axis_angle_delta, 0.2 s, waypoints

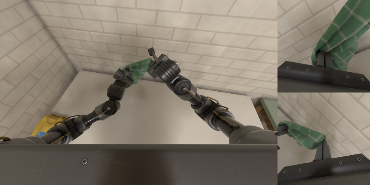R 577 -83 1169, 84 13 -53, 47 -66 58, 2. L 607 69 1091, 96 -22 -17, -28 -72 -64, 2. Base. Head 0 57. Camera 120 0 1572, 54 0 -84, 0 -100 0

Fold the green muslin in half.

right position: -1.0 -1.0 -1.0; rotation: 0.48 0.49 0.73 2.1; gripper: 0.0
left position: -0.5 0.5 2.0; rotation: 0.84 -0.19 -0.51 7.8; gripper: 0.0
base: -0.1 0.0 0.0
